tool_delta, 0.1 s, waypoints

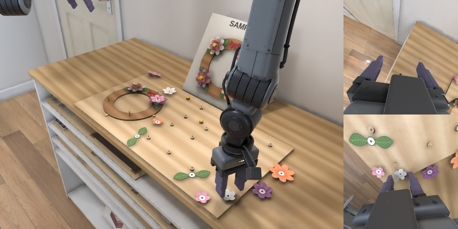R 143 567 510, 0 100 0, 92 0 40, 43. L -409 390 1436, 22 89 39, 87 0 -49, 94. Base. Camera 612, 0 57 82, 100 0 0

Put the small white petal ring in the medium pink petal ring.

R501498517500500499500 L499500501 B501500500
